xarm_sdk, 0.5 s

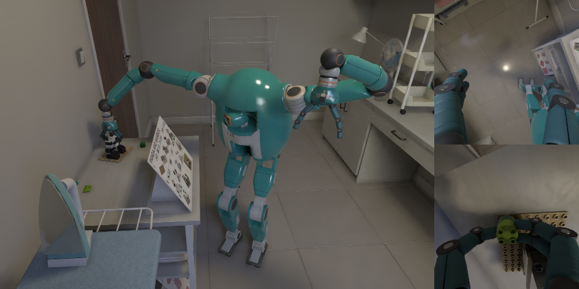R 276 -730 777, 0 0 -100, -24 97 0, 23, tips 0 -21 128, 12 18 129, -12 18 129. L 358 381 1152, 22 0 -97, 0 -100 0, 126, tips 0 75 145, 12 -74 147, -12 -74 147. Base. Camera 1335 498 1618, -77 -40 -49, -46 89 -1
right.set_servo_cartesian([275.6, -730.4, 777.1, -179.8, 0.1, -165.9])
right.set_gripper_position(152)
right.move_thumb(0.0, -21.3, 127.9)
right.move_index(11.5, 18.4, 129.1)
right.move_middle(-11.5, 18.5, 129.1)
left.set_servo_cartesian([358.3, 380.7, 1151.6, 180.0, -12.9, 0.1])
left.set_gripper_position(850)
left.move_thumb(0.0, 75.1, 145.4)
left.move_index(11.5, -74.1, 146.5)
left.move_middle(-11.5, -74.1, 146.5)
base.move(0.0, 0.0, 0.0)

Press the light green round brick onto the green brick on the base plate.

right.set_servo_cartesian([275.6, -730.2, 772.4, -180.0, 0.0, -165.8])
right.set_gripper_position(52)
right.move_thumb(0.0, -9.4, 123.3)
right.move_index(11.5, 7.9, 125.9)
right.move_middle(-11.5, 9.0, 125.8)
left.set_servo_cartesian([358.9, 379.1, 1152.0, 180.1, -12.8, 0.1])
base.move(0.1, -0.1, 0.0)
